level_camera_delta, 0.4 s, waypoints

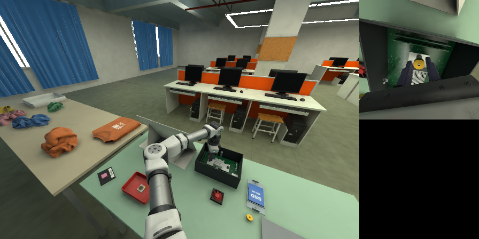R 198 600 543, 0 100 0, 6 0 100, 31. Base. Camera 671, 0 51 86, 100 0 0

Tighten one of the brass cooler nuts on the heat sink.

R500500500500461500469 B500500500
